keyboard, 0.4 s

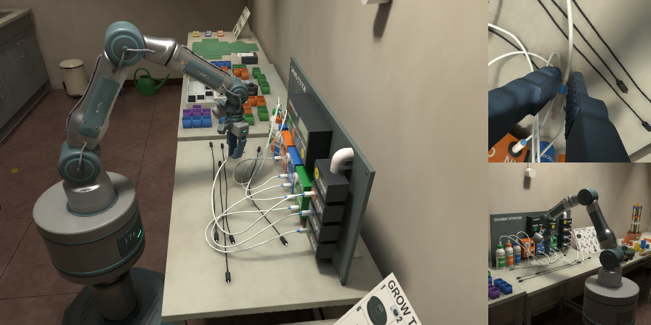R -36 715 1114, -4 100 -2, -59 -1 81, 12. Base. Camera 849, 0 56 83, 100 -1 0

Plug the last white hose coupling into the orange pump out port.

> d55 f19 w2 e16 l4 x12
